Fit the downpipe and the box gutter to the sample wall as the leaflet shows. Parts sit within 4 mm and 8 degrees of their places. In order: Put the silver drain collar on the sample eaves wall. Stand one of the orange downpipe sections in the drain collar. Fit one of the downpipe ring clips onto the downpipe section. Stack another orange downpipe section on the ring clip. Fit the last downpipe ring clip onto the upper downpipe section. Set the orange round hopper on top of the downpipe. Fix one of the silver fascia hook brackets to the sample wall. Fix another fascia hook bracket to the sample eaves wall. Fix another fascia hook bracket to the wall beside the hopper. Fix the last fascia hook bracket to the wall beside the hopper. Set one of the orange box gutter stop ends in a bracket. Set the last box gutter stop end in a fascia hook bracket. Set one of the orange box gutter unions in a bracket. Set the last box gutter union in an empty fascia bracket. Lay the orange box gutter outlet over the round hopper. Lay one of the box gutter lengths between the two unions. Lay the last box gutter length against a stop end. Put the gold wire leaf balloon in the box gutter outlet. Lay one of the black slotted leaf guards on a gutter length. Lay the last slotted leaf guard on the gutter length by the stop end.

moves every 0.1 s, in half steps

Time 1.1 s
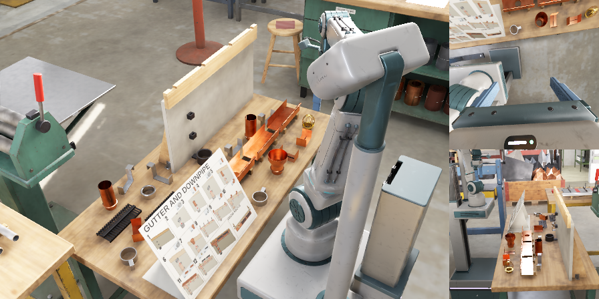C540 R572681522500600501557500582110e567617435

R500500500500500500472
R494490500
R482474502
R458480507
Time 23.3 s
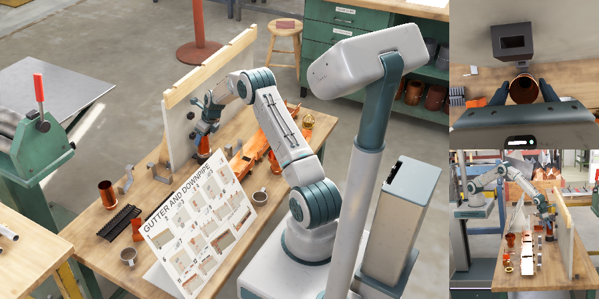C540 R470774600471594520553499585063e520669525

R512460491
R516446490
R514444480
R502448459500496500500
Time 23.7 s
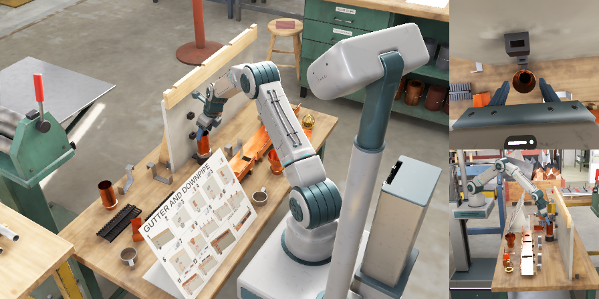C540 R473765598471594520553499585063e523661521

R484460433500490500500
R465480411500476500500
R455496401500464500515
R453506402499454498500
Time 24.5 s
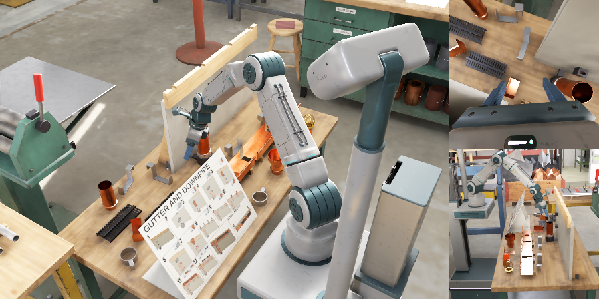C540 R458762565466594504506498600078e524651514

R464510424498446501500
R464512426500446500500
R464514426500446500500
R464514426499448498500
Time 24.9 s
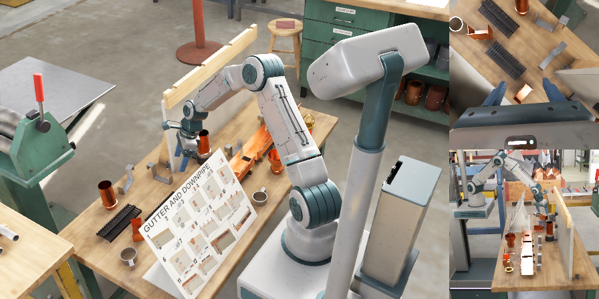C540 R451765550467594491468498595078e523653515

R465512428499448498500
R462514426500448500500
R465516428500446500500
R465516428500446500500
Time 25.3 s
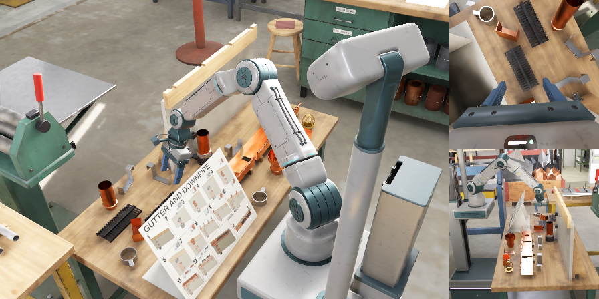C540 R443768536474594480436499577078e518656516

R465514428502446499500
R466516430502448499500
R468516429500448500500
R468518429500448500500
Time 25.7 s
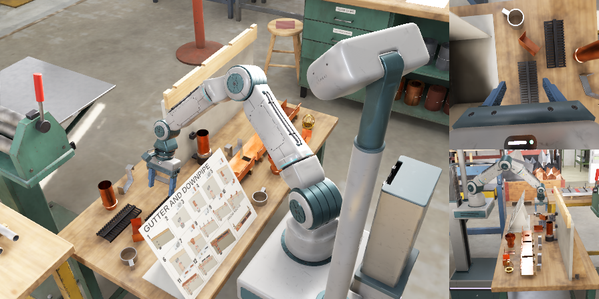C540 R437771523482595474415499552078e511661515

R466518430500448500500
R466518430502446499500
R466520431502446499500
R467520433500448500500
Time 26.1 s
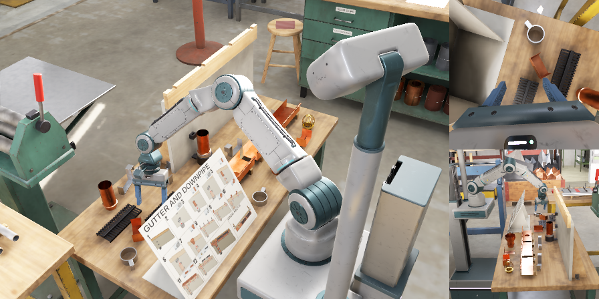C540 R430774509494595469402499518078e501667512

R466522431500448500500
R462522426501448502500
R460526421503450501500
R456532414502456499500
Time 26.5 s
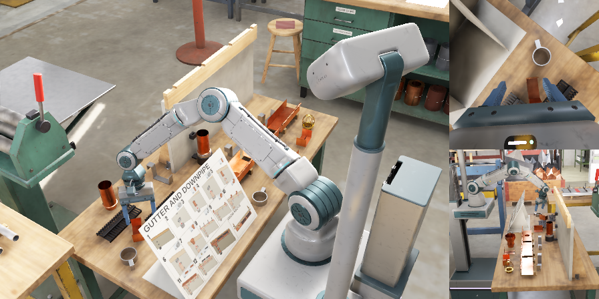C540 R422779493506595470403499477078e491674507

R454536415500466500500
R457538422500478500500
R467536440501490502500
R479530461
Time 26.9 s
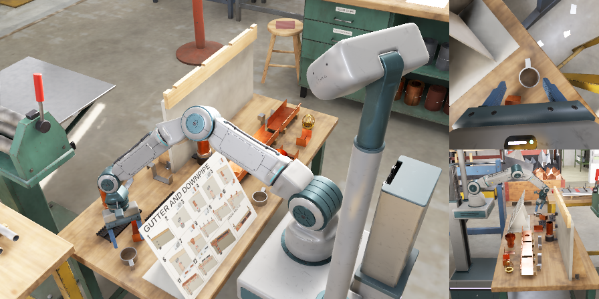C540 R414786479512595472408500461078e480683498

R489522481
R495512493
hold
hold
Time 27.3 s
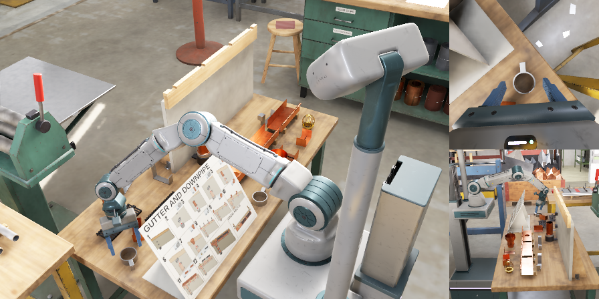C540 R412790475512595472408500460078e478685497

hold
hold
R500514500
R500530500
R502544499502498499500
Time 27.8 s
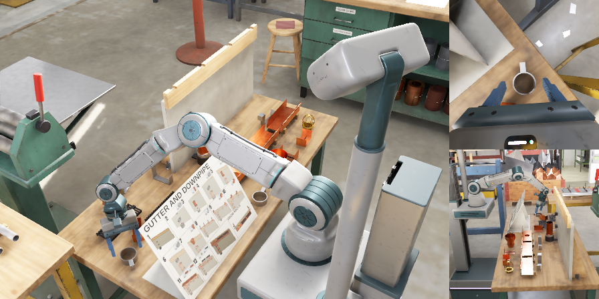C540 R412793475512595472408500460078e477687497

R500548500
R502542499
R501530502
R501514502
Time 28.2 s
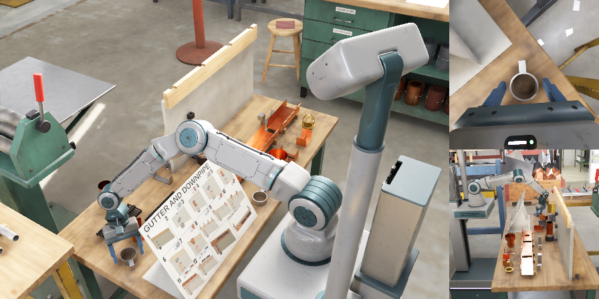C540 R412801475512596473409500460078e476693496

hold
hold
R500500500500500500468
hold
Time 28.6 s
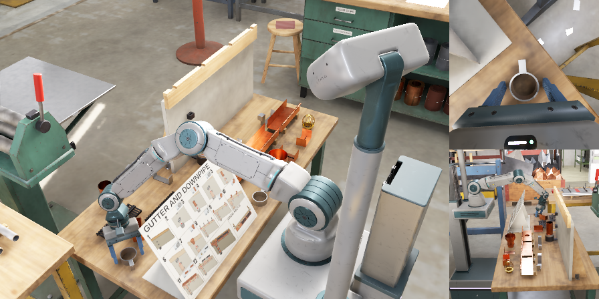C540 R412801475512596473409500460076e475693496

hold
hold
R499498498
R499490498
R500478500
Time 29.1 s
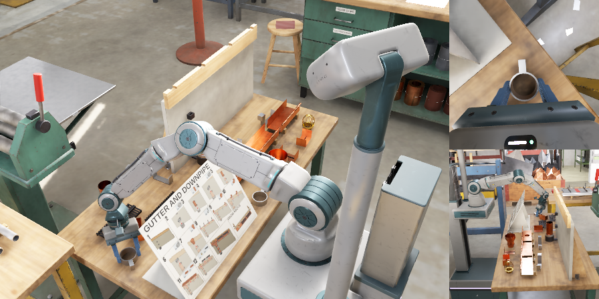C540 R412801475512596473409500460057e475693496

R501464502
R501458502
R500462500
R500472500
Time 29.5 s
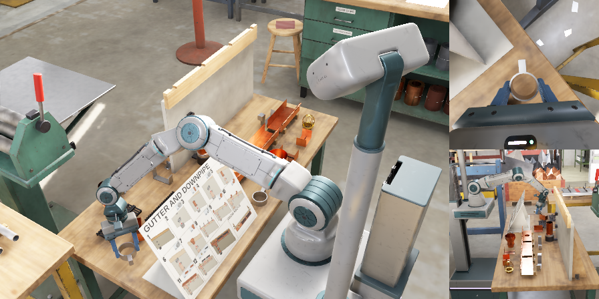C540 R412794475512596473409500460057e477688496

R500484500
hold
hold
hold
R501480504500502500500
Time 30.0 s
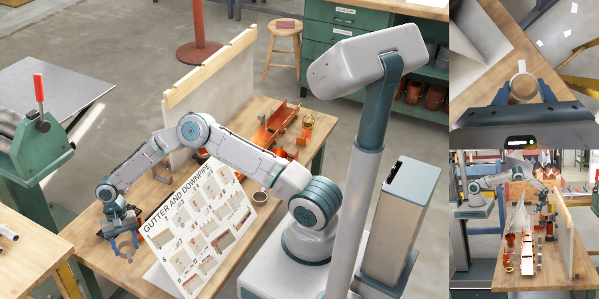C540 R412792475512596473408500460057e477687496

R506460511500504500500
R514438527500510500500
R522430543499516498500
R531428561499528498500
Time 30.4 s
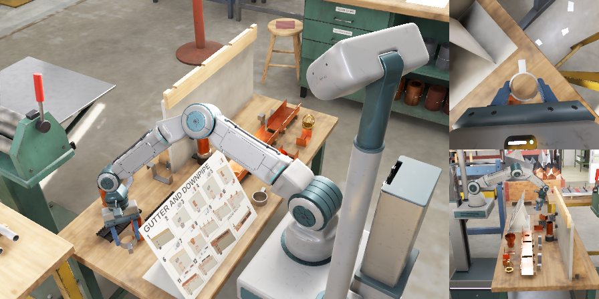C540 R414782480510596473406500466057e482678499

R537436572500540500500
R540448575498548501500
R537456572498550501500
R536464570499552498500
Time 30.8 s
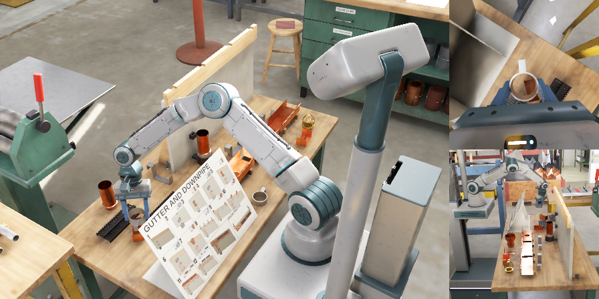C540 R422771494501595470400499496057e495666506

R536468568500552500500
R538474569500552500500e550456509
R541476570500552500500
R541480570499552498500
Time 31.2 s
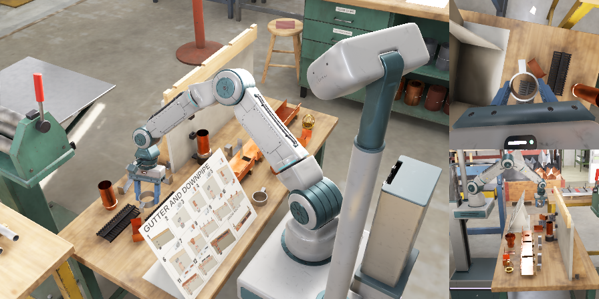C540 R429765508490595472405499532057e505658508

R543482571500552500500
R544486573500552500500
R543486571500552500500
R543490571500550500500
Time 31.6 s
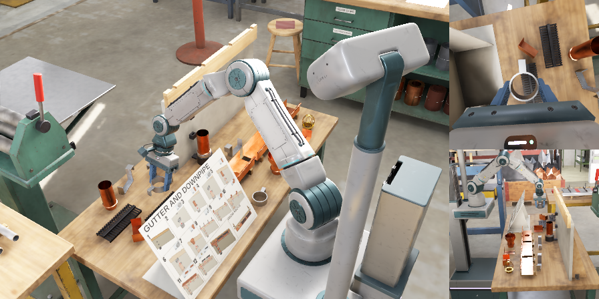C540 R438762522480595477423499564057e514652509

R544490573500550500500
R546494575500552500500
R545492575500552500500
R546494573500552500500
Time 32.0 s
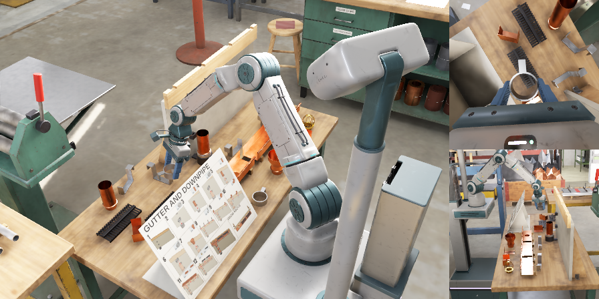C540 R447760537473595486451499587057e521648510

R546496575500552500500
R546496573500552500500
R546498575500552500500
R546496575500552500500
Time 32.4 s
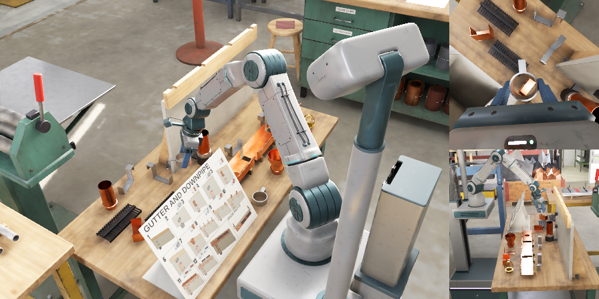C540 R457760551469595496485499599057e525646510

R545496577500552500500
R545496577502552499500
R545498577502552499500
R545496583500552500500
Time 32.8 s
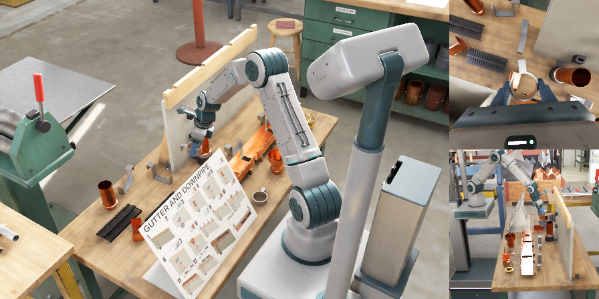C540 R466759567470595508521498598057e526646510

R546496592500548500500
R543498601500540500500
R535502602500532500500
R515504594500520500500
